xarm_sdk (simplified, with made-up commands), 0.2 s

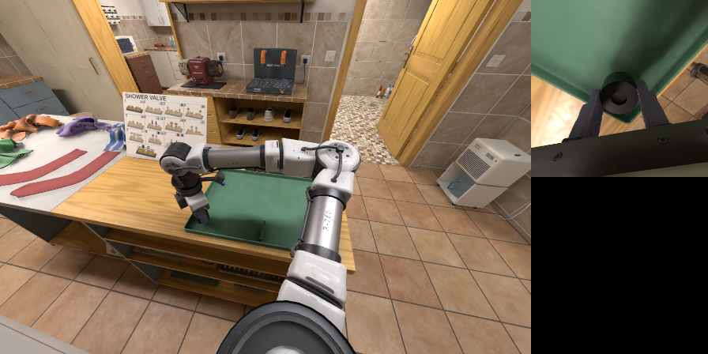R 534 310 904, 1 0 -100, -63 -78 -1, 41. Base. Camera 251 21 1380, 72 19 -67, 25 -97 0
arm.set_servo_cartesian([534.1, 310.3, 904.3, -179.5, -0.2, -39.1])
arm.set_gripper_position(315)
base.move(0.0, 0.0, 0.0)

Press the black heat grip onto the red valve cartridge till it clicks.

arm.set_servo_cartesian([577.2, 291.9, 923.5, -179.5, -0.3, -38.3])
arm.set_gripper_position(239)
base.move(0.1, 0.0, 0.0)
